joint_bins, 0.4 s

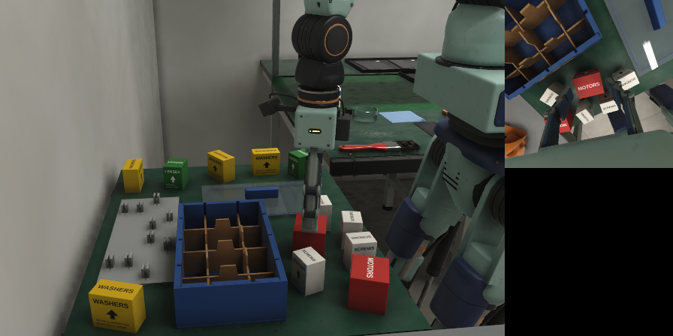R joints -19 39 2 131 -5 9 42, 354 123 843, 0 0 -100, -28 -96 0, 76. Torso joints 431. Camera 530 823 1217, -10 -92 -39, -99 11 0

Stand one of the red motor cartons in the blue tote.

128 135 127 126 128 122 127 141 128
